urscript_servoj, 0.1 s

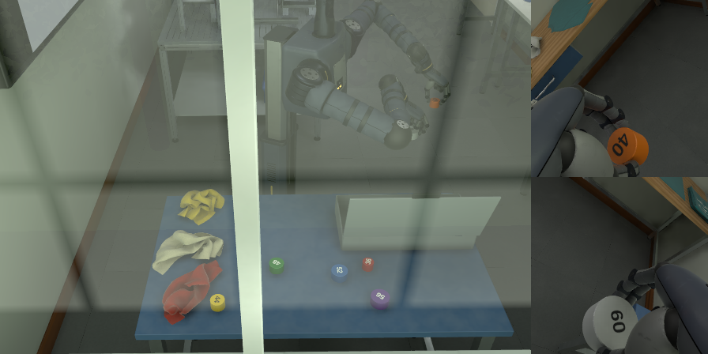R joints 72 4 -93 117 -145 97 -88, 381 109 182, 0 0 -100, 96 29 0, 52, tips 15 14 124, 24 81 125, 7 81 125, -10 43 56, -22 42 51. L joints 69 93 -88 131 43 -54 64, 423 380 182, 0 0 -100, -99 -15 0, 33, tips 16 -23 124, 24 -71 125, 6 -71 125, -10 -43 56, -22 -42 51. Torso joints 762. Base. Camera 616 -1680 1272, -34 72 -60, 91 42 -2
servoj([1.2605, 0.0749, -1.6216, 2.0391, -2.5272, 1.6870, -1.5410]) # right
rq_move(117) # right
set_thumb([0.015, 0.014, 0.124]) # right
set_index([0.024, 0.081, 0.125]) # right
set_middle([0.007, 0.081, 0.125]) # right
set_ring([-0.010, 0.043, 0.056]) # right
set_little([-0.022, 0.042, 0.051]) # right
servoj([1.2075, 1.6192, -1.5439, 2.2909, 0.7561, -0.9385, 1.1211]) # left
rq_move(168) # left
set_thumb([0.016, -0.023, 0.124]) # left
set_index([0.024, -0.071, 0.125]) # left
set_middle([0.006, -0.071, 0.125]) # left
set_ring([-0.010, -0.043, 0.056]) # left
set_little([-0.022, -0.042, 0.051]) # left
set_torso([0.762])
set_base([0.000, 0.000, 0.0000])

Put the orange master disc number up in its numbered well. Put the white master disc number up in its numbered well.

servoj([1.2608, 0.0761, -1.6208, 2.0405, -2.5267, 1.6866, -1.5413]) # right
rq_move(155) # right
set_thumb([0.016, 0.036, 0.120]) # right
set_index([0.023, 0.069, 0.124]) # right
set_middle([0.006, 0.069, 0.122]) # right
set_little([-0.021, 0.041, 0.051]) # right
servoj([1.2074, 1.6158, -1.5427, 2.2928, 0.7545, -0.9437, 1.1245]) # left
rq_move(207) # left
set_thumb([0.017, -0.043, 0.119]) # left
set_index([0.023, -0.060, 0.123]) # left
set_middle([0.006, -0.062, 0.122]) # left
set_little([-0.021, -0.041, 0.052]) # left
set_base([0.000, 0.000, -0.1100])
